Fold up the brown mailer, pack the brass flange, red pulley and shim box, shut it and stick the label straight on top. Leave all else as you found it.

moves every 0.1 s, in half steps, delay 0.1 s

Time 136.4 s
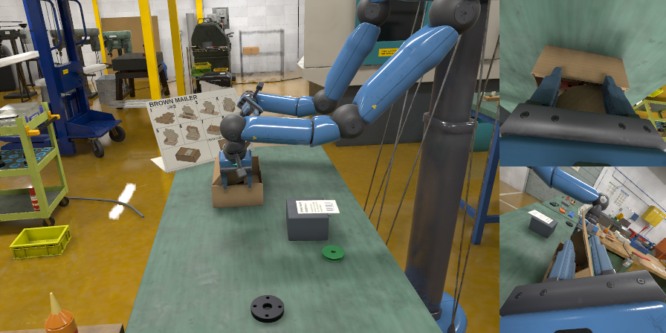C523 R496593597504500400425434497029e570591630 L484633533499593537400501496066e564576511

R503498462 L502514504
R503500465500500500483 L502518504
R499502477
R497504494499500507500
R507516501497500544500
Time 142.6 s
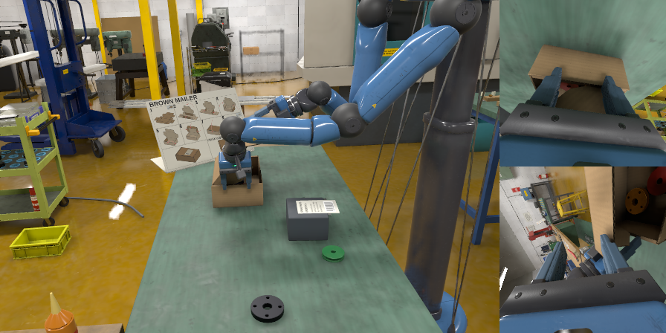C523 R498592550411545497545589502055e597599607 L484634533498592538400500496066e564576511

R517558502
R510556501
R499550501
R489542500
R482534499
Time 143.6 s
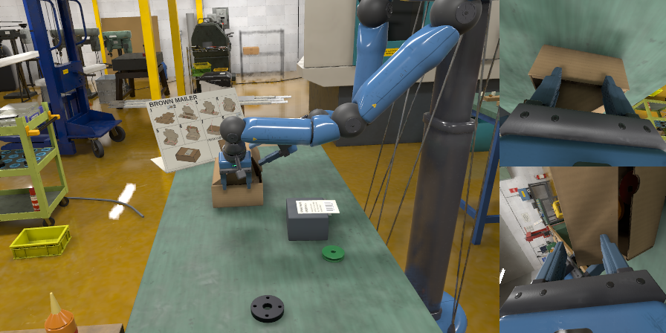C523 R498616550411545497545589502056e601600612 L484634533498592538400500496066e564576511

R490522499
R489522500501500499497
R492522500
R497524500
R500524500
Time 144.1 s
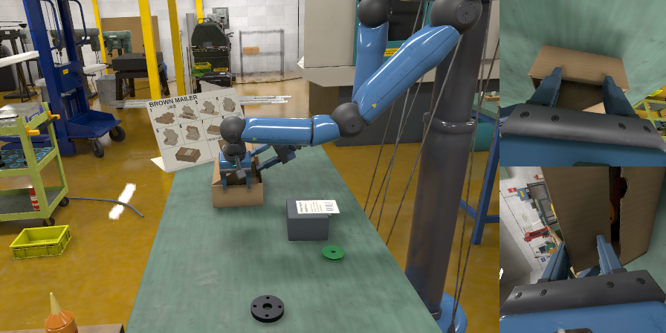C523 R497621550411546497545589502045e601600612 L484634533498592538400500496066e564576511

R499520501500500500496
R501518501
R501518501
R499512501
hold
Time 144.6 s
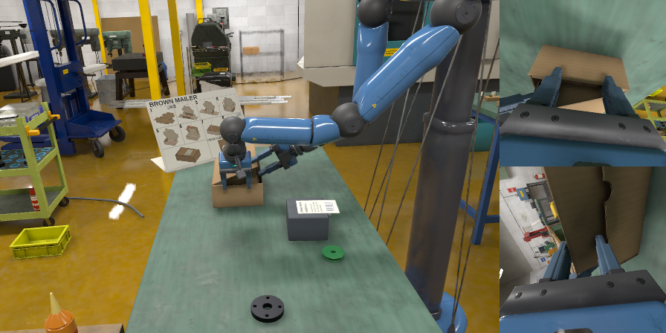C523 R499626550411545497545589502042e602600613 L484634533498592538400500496066e564576511

hold
R497500503501500479500
R501498501501500458500
R503498500501500452500
R504502498503500453500
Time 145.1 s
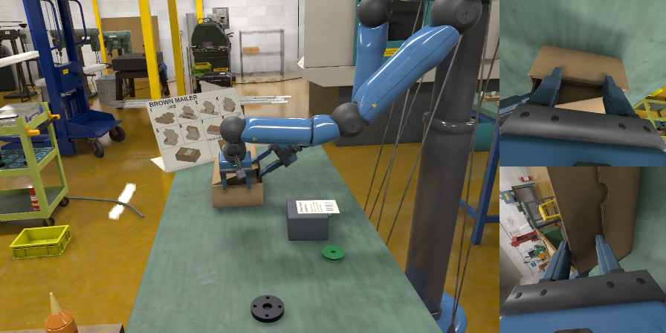C523 R500625550422562497562578502042e598599609 L484634533498592538400500496066e564576511

R506508500503500456500
R506516500501500460500
R507524501500500470500
R506530500501500479500
R504532501501500487500
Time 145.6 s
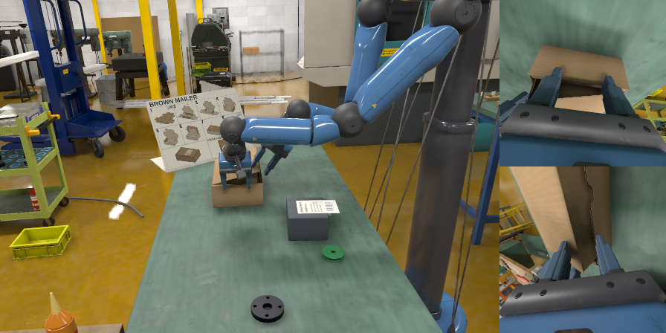C523 R502629550447585498585553503042e590597603 L484634533498592538400500496066e564576511

R501530501
R500524500
R497518500
R497516500
L503514503
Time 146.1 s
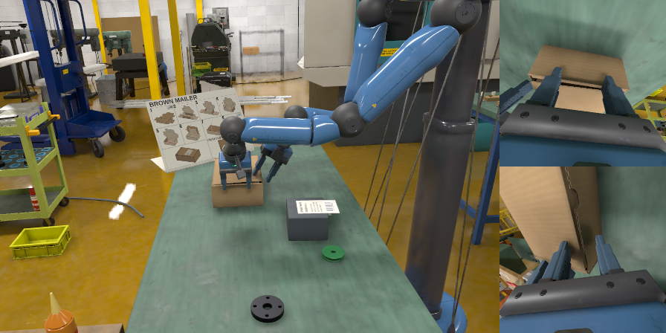C523 R503635550450587498586550503041e591598604 L484634533498592538400500496066e564576511

R497486500 L503494494
R497460500 L502470486
R499446499 L501448482
R500448500 L504446481
R503466500 L502466489
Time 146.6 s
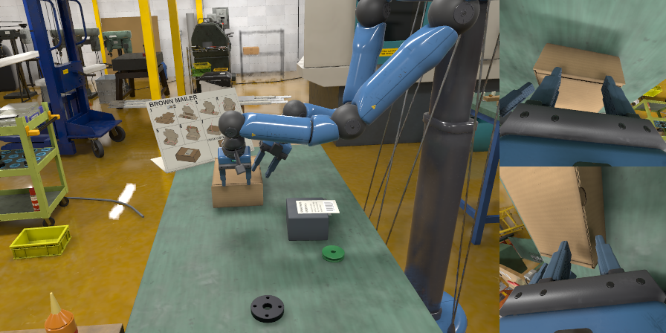C523 R502627550450587498587550503041e589597603 L484626530499593537400500496066e564577510

L501488496
hold
R497502500
hold
hold
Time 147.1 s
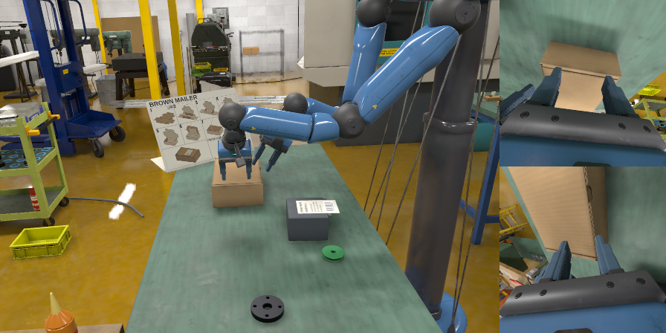C523 R502624550450587498587550503041e589597602 L484623529499593537400500496066e564576510

R503498500
R504496498
hold
hold
hold
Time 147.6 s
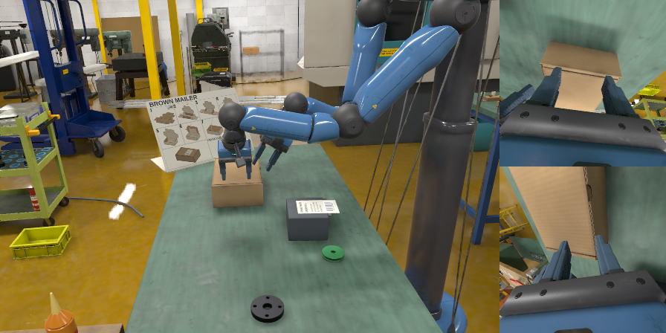C523 R503624550450587498587550503041e589597602 L484623529499593537400500496066e564576510

B498504500
B493513500
B488523499
B484531499
B482537499
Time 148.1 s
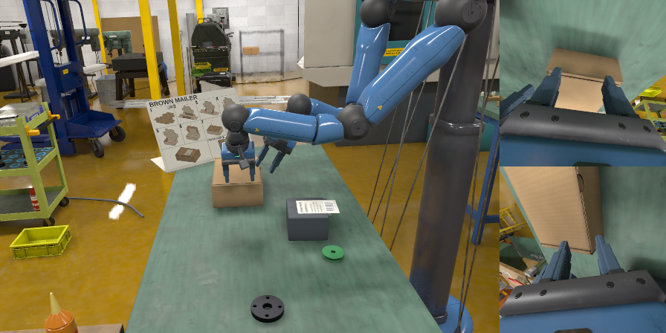C523 R508624543450587498587550503041e595597594 L489624522499593537400501496066e570576502

R505498494 B480540499
B480540499
B482536499
B485530499
B488522499
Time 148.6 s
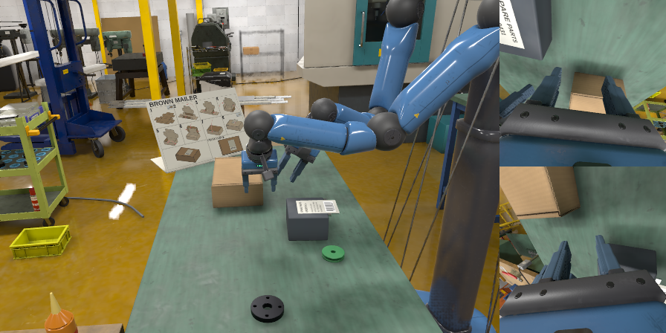C523 R523624524450587498587550503041e609597576 L504623503499593538400500496066e584576484

B493513500
hold
hold
hold
hold
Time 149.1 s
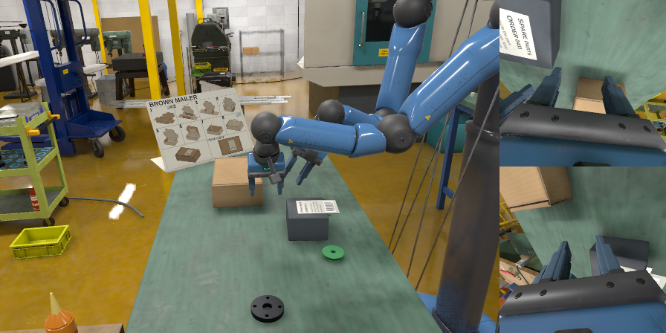C523 R525624522450587498587550503041e611597573 L506623501499593537400500496066e586576481

hold
hold
R489488509486530492497 L508502450469468498494
R471478522470558486500 L512504402436436498488
R460472531467568483500 L514502379425430507500
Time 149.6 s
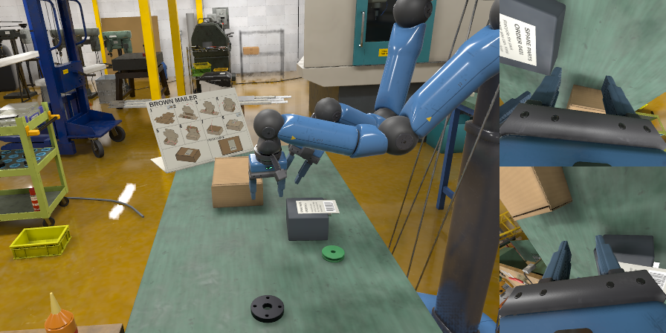C523 R522622524454589499587544479038e607596572 L507624490494599514404498473064e590579482

R455468534470570483494 L514498371427436520484
R452464534471570484500 L516496362430446531500
R450462536471570484497 L526492360432456541494
R452462534473570485500 L557490397437470550500
R456464533475570485500 L590490453441482557494
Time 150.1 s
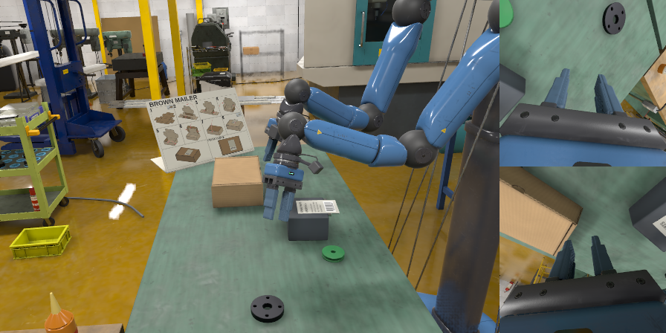C523 R508612534468595498556517419029e591590569 L515623457472581448434445450042e610592484

R464470530477568487500 L608488519447496560500
R471474525480564487500 L613486567454508561495
R482484516487540491500 L613488587463522561500
R493492504494514497500 L611490589468534558494
L605492590475546553500
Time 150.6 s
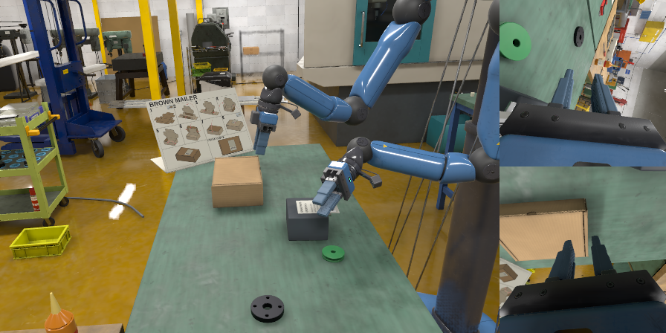C523 R502607539476597496516500401029e582585569 L545620473433529432475404484025e657599478

R500500497 L599496587483556547500
L588512582489564536500
L572528575491568524500
L543538551496556513500
L516542526499542504500
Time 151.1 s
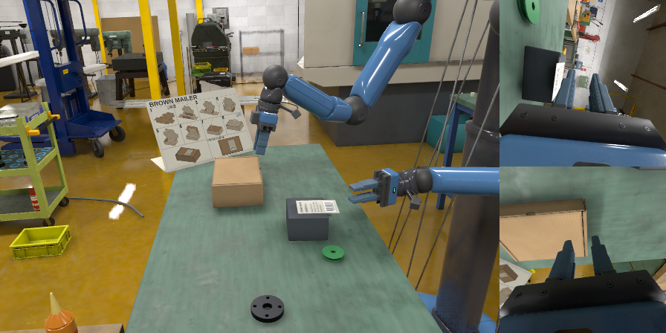C523 R502607539476597496516500401029e582585569 L566624492403499477501400499025e675591456

L503542514497534500500
L503540511499532499500
L506538508498528496500
L504526504498516496500
L501510501
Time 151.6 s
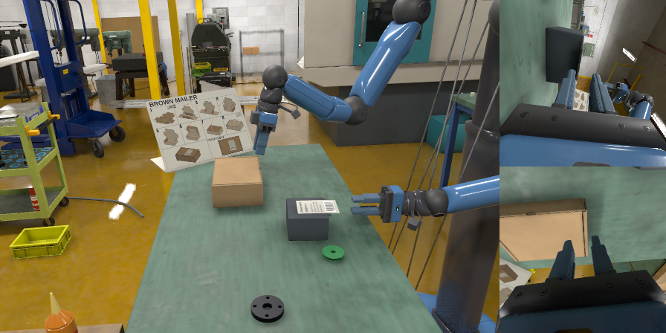C523 R502607539476597496516500401029e582585569 L566633495400500502500400500025e684590462

hold
hold
hold
hold
hold
hold
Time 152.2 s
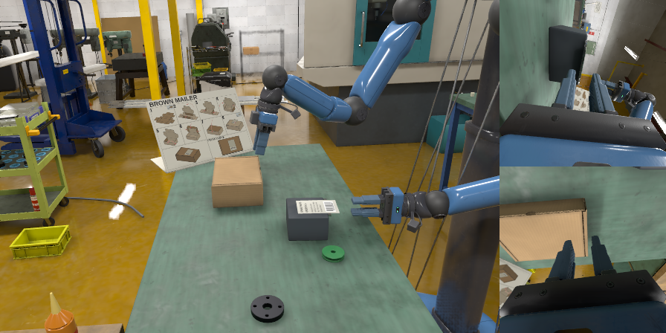C523 R502607539476597496516500401029e582585569 L566634495400500503500400500025e685590464

L497500500
L482500502
L465502503
L458502504
L456500503
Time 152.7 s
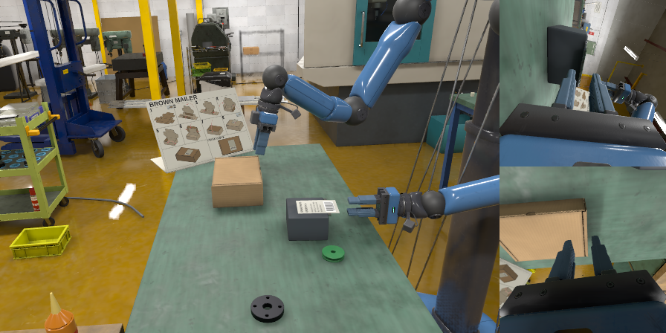C523 R502607539476597496516500401029e582585569 L561634495400500503500400500025e682592469

L458500502
L462500500
L476498499
hold
hold
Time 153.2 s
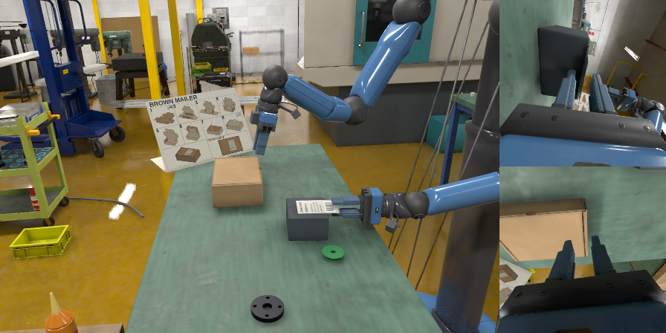C523 R502607539476597496516500401029e582585569 L552634496400500503500400500025e677594473

L503500500500500500475
hold
hold
hold
hold
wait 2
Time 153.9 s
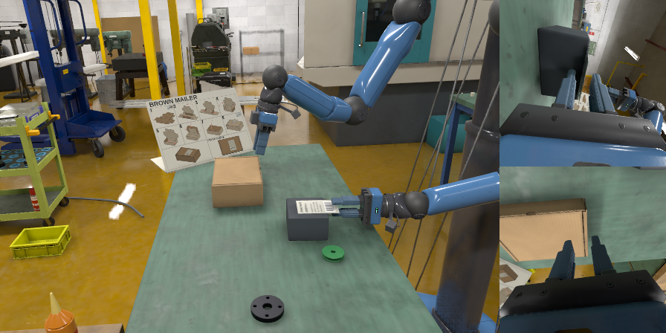C523 R502607539476597496516500401029e582585569 L552634496400500503500400500025e677594473

hold
hold
hold
hold
L507496501
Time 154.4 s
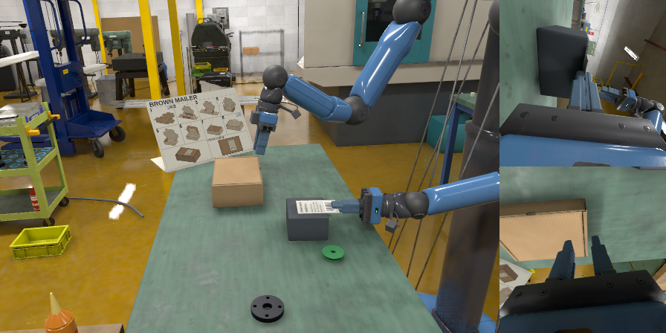C523 R502607539476597496516500401029e582585569 L552634496400500503500400500000e677594473

L514490499
R501498501 L520486499
L518480501
L516460501
L514440499
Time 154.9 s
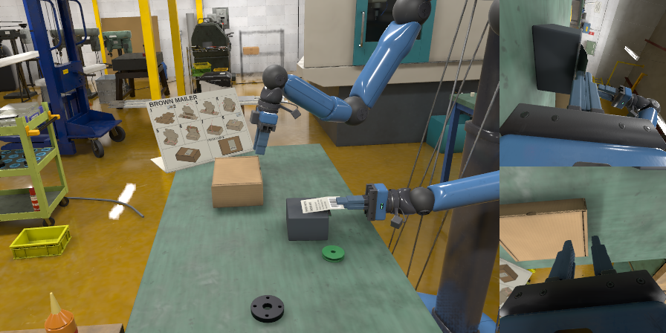C523 R502607539476597496516500401029e582585569 L556628496400500503500400500000e682592470

L511430500
L510434501
L507458501
hold
L500498500
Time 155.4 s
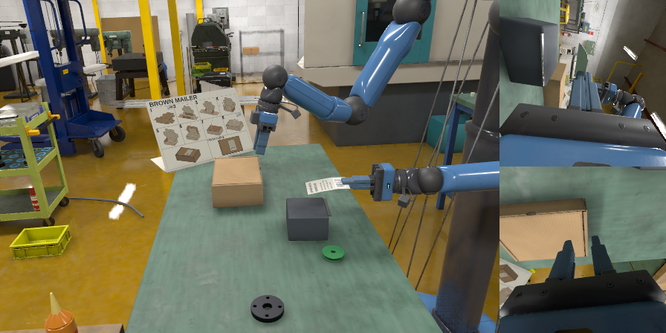C523 R502607539476597496516500401029e582585569 L559615496400501503499400500000e688589467

L499498501500500503500
hold
L500500500
hold
hold
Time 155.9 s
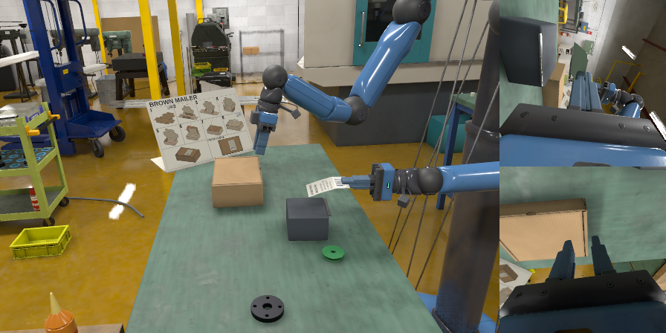C523 R502607539476597496516500401029e582585569 L558615496400499503501400500000e688589467

B501499500
B505493497
B512483492
B519472488
B526463484
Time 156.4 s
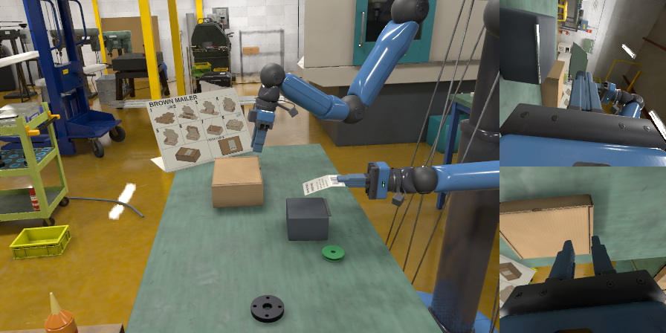C523 R497606547476597497514501401029e577585576 L553615502400499505501400499000e680589472

B531456481
B533453479
B532453479
B529458481
B525465485
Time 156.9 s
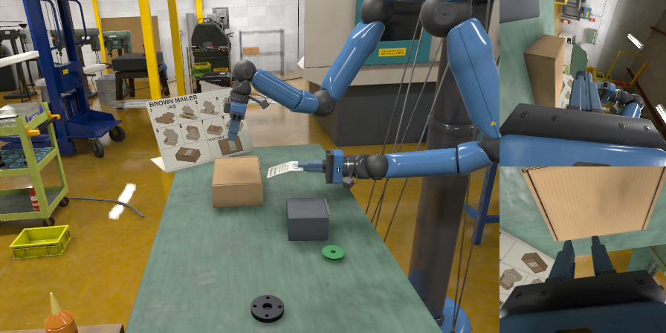C523 R475608583476597498506500400029e559585604 L528616534401500512500400500000e654589492

B519473488
B511484493
hold
hold
hold
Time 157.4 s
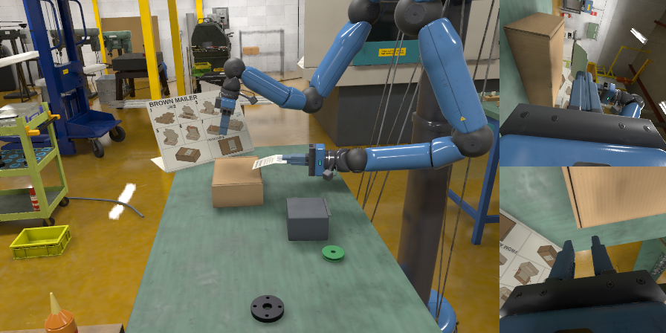C523 R470607593476597499504500400029e554585613 L521615543401500515500400500000e646589499

hold
hold
hold
L471502525500494497500
L447504549501490496500
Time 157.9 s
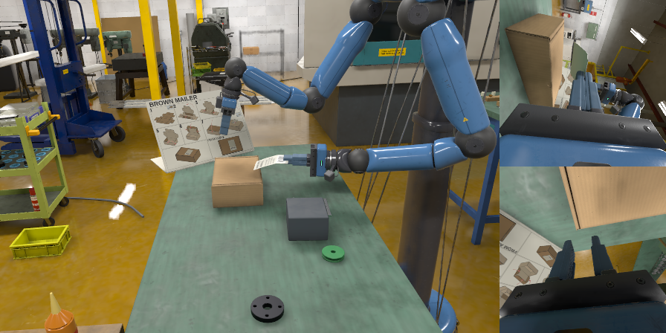C523 R470607593476597499504500400029e554585613 L521616543401500514500400500000e647589499

L429506565500488494500
L419508572498488493500
L416508578498488493500
L418506579500488494500
L426506571501488493500
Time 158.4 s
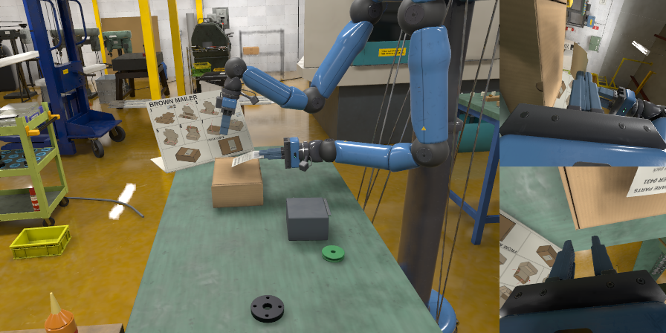C523 R471607592476597499504500400029e554585613 L500617562400504503496400500000e621598508

L440504556500488492500
L469502531
L492500509
hold
hold
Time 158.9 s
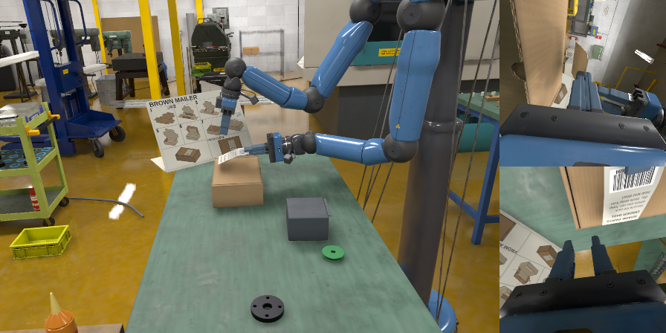C523 R471607593476597499504500400029e554585613 L490618572400508496492400500000e606600521

hold
hold
L500502500
hold
hold
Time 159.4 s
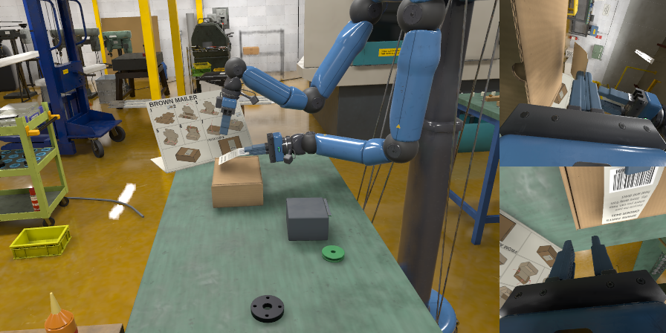C523 R471607593476597499504500400029e554585613 L490619572400509496491400500000e606600521

hold
L503510497
R500502497 L503522497
R501522479 L501528499
R501542460 L501526499
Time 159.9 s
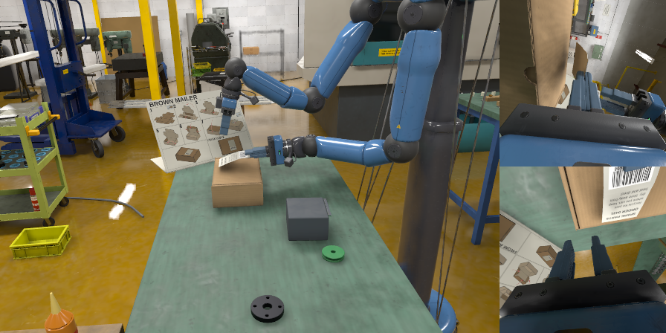C523 R471609591476597499504500400029e554585612 L490622572400508496492400500000e606600521

R501550452 L504524498
R501548449 L506522500
R502548450 L506522500
R503550453 L507520501
R503550453 L504514501
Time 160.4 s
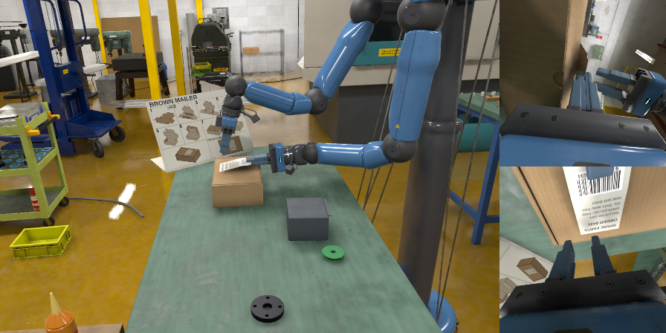C523 R471623577476597499504500400029e556585608 L491629572400508496492400500000e605600522

R501546455
R500534470
R501522490
R500516500
R501514501 L501498501500500500510
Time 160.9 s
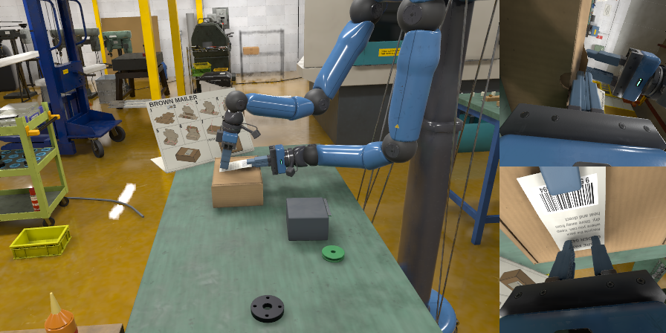C523 R471632571476597499504500400029e557585605 L491630572400509496491400500000e605600522

R501510501 L501496501500500500509
L503494500
hold
L507498501
L526498502
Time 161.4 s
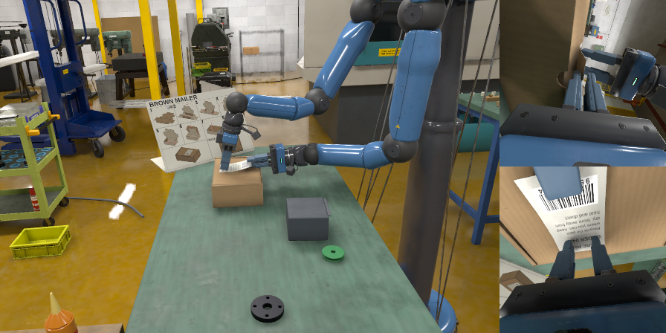C523 R471632571475597499504500400029e557585605 L492629572400509496491400500008e606600522

R503506503 L545496501
R511494502 L555494502
R527484503 L555492497
R547486503 L550478467
R558500502 L542464438
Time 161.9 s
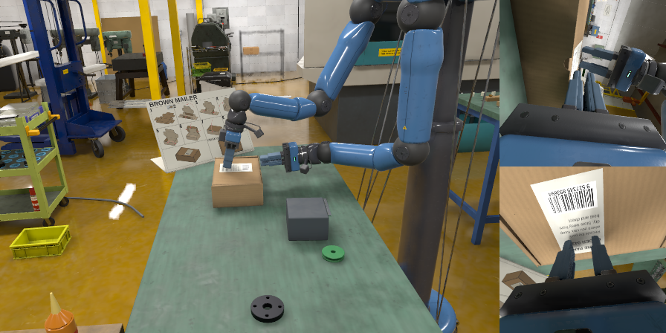C523 R476630571476597499504500400029e561588607 L506626569400509496491400500008e614600512

R540514501 L538458424
R514518499 L536458427
R508500500 L521474454
R520482502
R540488504
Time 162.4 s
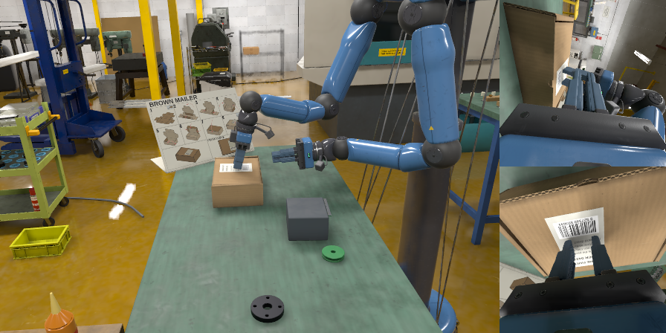C523 R484631571476597499504500400029e567591608 L513618555400509496491400500008e626596501

R554502504
R540514501
R516516501
R501492499
R496460499
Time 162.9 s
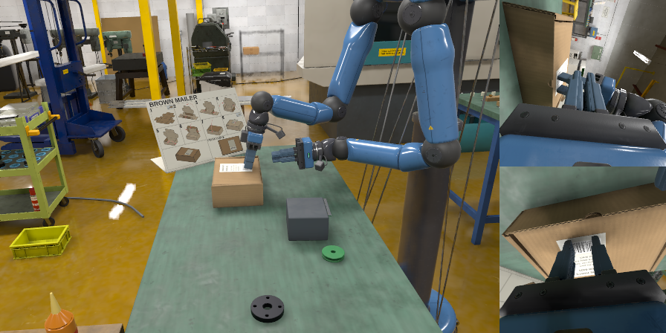C523 R492631572476597499504500400029e573594611 L513618555400508496492400500008e626596501

R497442500
R501446501
R501466501
hold
hold
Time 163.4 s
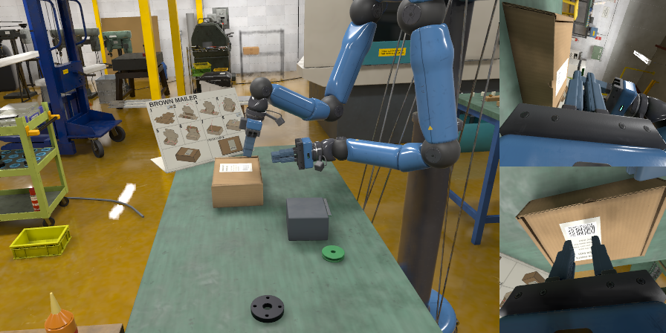C523 R492621572476597499504500400029e571593609 L513618555400508496492400500008e626596501

hold
hold
hold
R501500499
hold
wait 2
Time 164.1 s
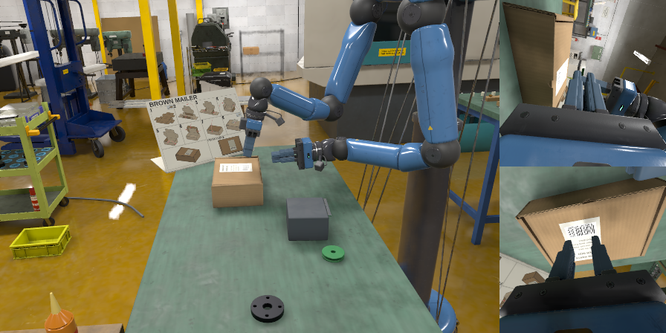C523 R492621572476597499504500400029e571592609 L513618555400508496492400500008e626596501

B502499500
B509495500
B518489499
B524486499
B525486499
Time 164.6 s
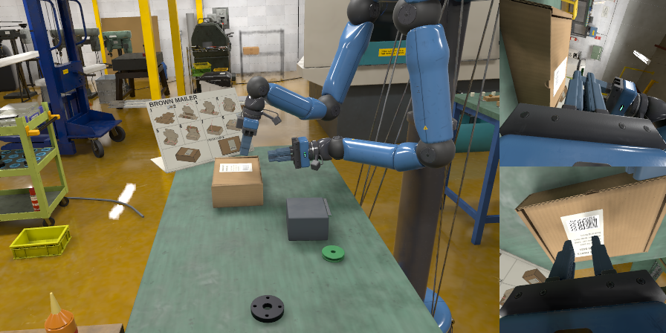C523 R485620575475597499504500400029e564592613 L507618558400508496492400500008e619596505

B520488499
B510493499
hold
hold
hold
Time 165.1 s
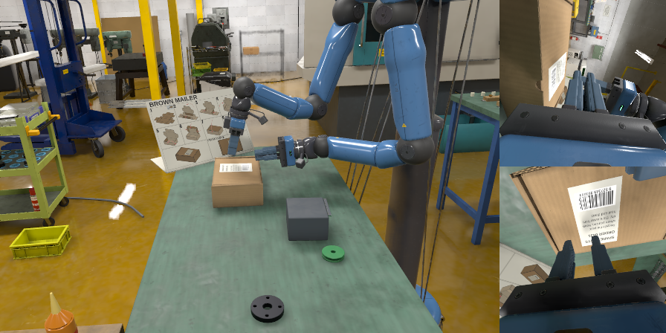C523 R478621579476597499504500400029e558592616 L500619563400509496491400500008e613597508

R499500499
hold
hold
hold
hold
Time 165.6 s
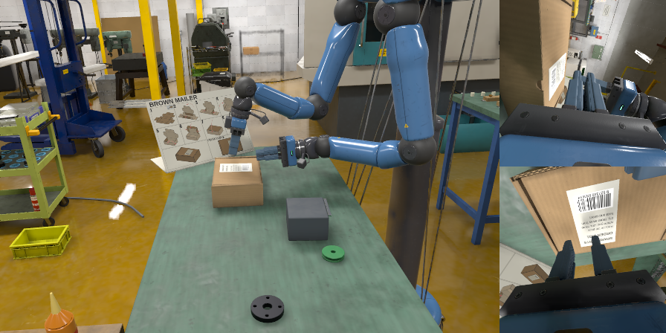C523 R478621579476597499504500400029e558592616 L500619563400509497491400500008e613596508

hold
R500480533484534493500
R491464571467566486500
R486456588461578483500
R486454594461578483503
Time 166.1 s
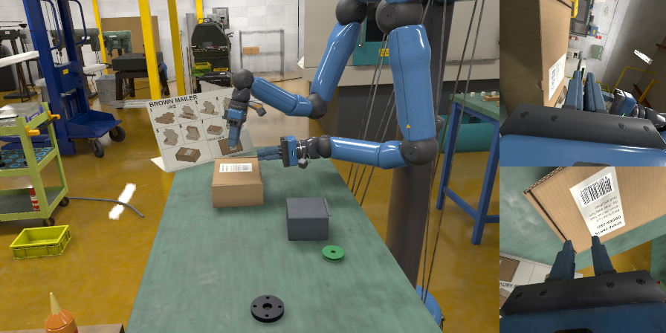C523 R478616588481598490472485405029e557593619 L501618562400508497492400500008e613596508

R488448601459578489500
R488442607456580494500
R484436614453580497500
R482434622452580496500
R481434629449578490500
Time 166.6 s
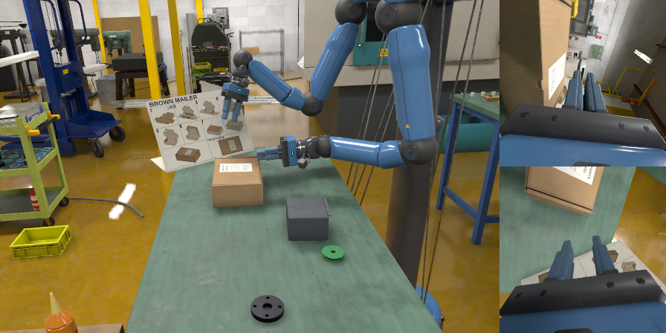C523 R474598621469588464414458472032e556593636 L501618562400508497492400500008e613596508

R476432631446576488500
R471432628447572483500
R463436622447566475500
R444444607448560465500
R424454593450554456500
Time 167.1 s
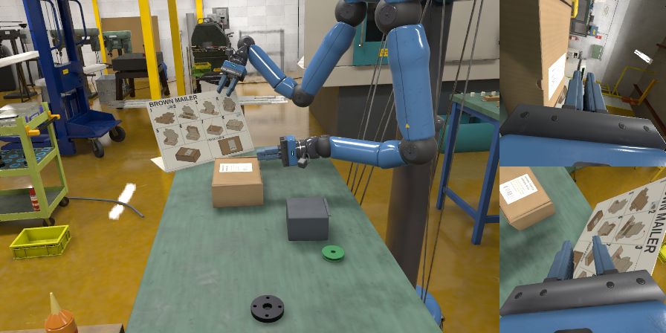C523 R464580655457573448414484549032e546585656 L501618562400508497492400500008e613596508

R418462576454544452500
R420468565457538449500
R423470559456542453500
R428472556455548463500
R455482537471534478500
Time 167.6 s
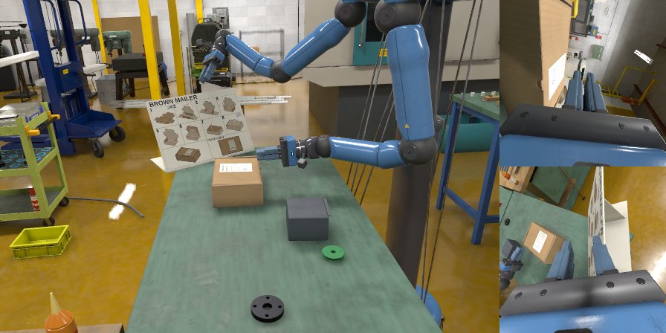C523 R443571674462563433447544572032e528563673 L500618562400509497491400500008e613596508

R482492513490514493500
hold
hold
hold
hold
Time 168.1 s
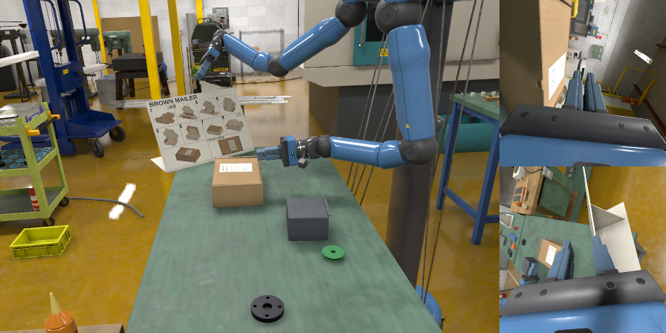C523 R441570676460561432453549573032e527561674 L500618562400509497491400500008e613596508

hold
R500500500
R500500500
hold
hold
R499518499
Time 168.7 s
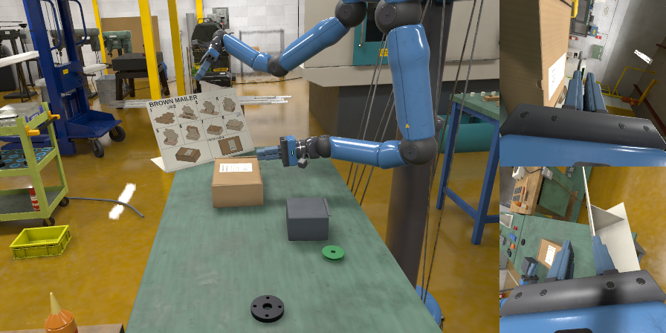C523 R440571676460562432452549573032e527561674 L500618562400509497491400500008e613596508

R496538496
R494550492
R492554488
R488550475
R480540465
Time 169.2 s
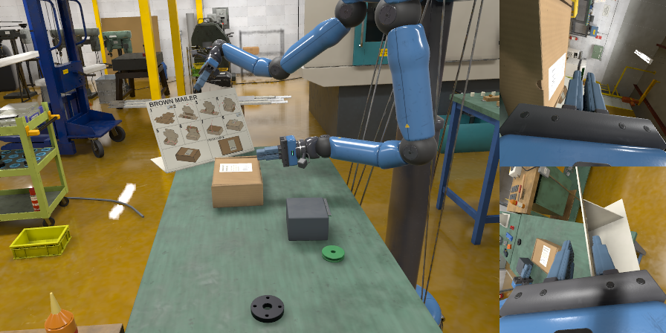C523 R438583673460561432452549573032e528564671 L500618562400509497491400500008e613596508

R480534465
R483526471
R491514483
R497504494
hold
